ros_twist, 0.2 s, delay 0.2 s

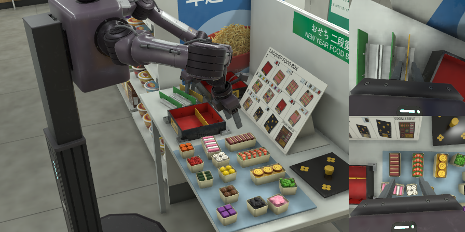R 429 -286 175, 32 -3 -95, -8 -100 0, 63. L 557 252 37, -4 30 -95, 99 12 0, 24. Base. Camera -360 -1399 980, 39 78 -50, 88 -48 -6

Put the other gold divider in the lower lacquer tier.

right_twist: {linear: {x: 0.000, y: 0.000, z: 0.000}, angular: {x: 0.00, y: 0.00, z: 0.00}}
right_gripper: {position: 0.063}
left_twist: {linear: {x: 0.000, y: -0.004, z: 0.001}, angular: {x: 0.00, y: 0.00, z: 0.00}}
left_gripper: {position: 0.000}
cmd_vel: {linear: {x: 0.000, y: 0.000}, angular: {z: 0.00}}
